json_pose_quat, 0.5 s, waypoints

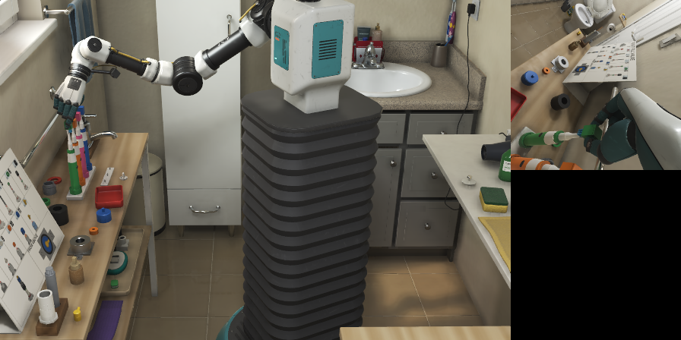R 608 -353 253, 32 -8 -95, 41 91 6, 6, tips 15 31 124, 16 59 125, 7 45 63, -11 43 56, -22 42 51. Base. Camera 937 1602 1040, -39 -80 -44, -90 44 0
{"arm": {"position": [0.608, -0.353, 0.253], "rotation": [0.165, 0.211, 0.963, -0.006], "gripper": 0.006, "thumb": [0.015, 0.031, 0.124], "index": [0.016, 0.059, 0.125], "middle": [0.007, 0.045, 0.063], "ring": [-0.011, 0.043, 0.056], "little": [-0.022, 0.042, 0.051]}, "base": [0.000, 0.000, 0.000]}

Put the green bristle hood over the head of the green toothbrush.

{"arm": {"position": [0.608, -0.353, 0.237], "rotation": [0.164, 0.215, 0.963, -0.013], "gripper": 0.000, "thumb": [0.016, 0.044, 0.121], "index": [0.018, 0.047, 0.121], "middle": [0.007, 0.045, 0.062], "ring": [-0.011, 0.044, 0.055], "little": [-0.021, 0.041, 0.052]}, "base": [0.000, -0.001, 0.000]}
